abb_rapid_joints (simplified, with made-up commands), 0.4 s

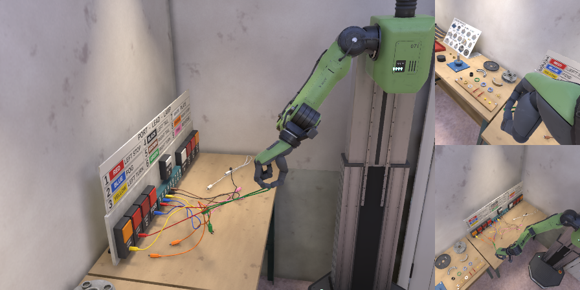R joints 17 35 104 -98 80, 526 -442 336, 27 2 -96, 19 -98 3, 0, tips 17 38 107, 19 51 109, 7 45 63, -10 44 55. Torso joints 939. Base. Camera 1496 -433 877, -91 -14 -39, -13 99 -4
MoveAbsJ [16.8,35.3,103.8,-97.9,80.5], v10, fine, tool0;
g_MoveTo 0.0;
Set_thumb [17.1,37.8,106.6];
Set_index [19.3,50.6,109.0];
Set_middle [6.7,45.0,62.9];
Set_ring [-10.0,43.5,55.5];
Set_torso [938.7];
Set_base [0.0,0.0,0.0];

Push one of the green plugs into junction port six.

MoveAbsJ [16.8,35.3,103.6,-98.0,81.0], v10, fine, tool0;
Set_thumb [18.3,44.5,102.4];
Set_index [21.3,40.2,101.7];
Set_middle [6.7,44.9,63.0];
Set_ring [-9.9,43.1,55.8];
